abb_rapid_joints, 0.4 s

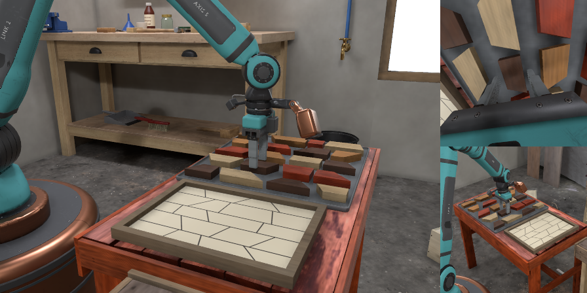R joints -25 21 114 0 45 29, 678 288 597, 0 0 -100, 6 100 0, 57. Camera 939 -603 926, -36 88 -30, 93 38 -1
MoveAbsJ [-25.1,21.2,113.6,-0.4,45.1,28.8], vmax, fine, tool0;
g_MoveTo 56.9;

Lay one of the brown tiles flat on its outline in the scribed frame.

MoveAbsJ [-25.1,21.6,113.8,-0.4,44.5,28.8], vmax, fine, tool0;
g_MoveTo 47.6;
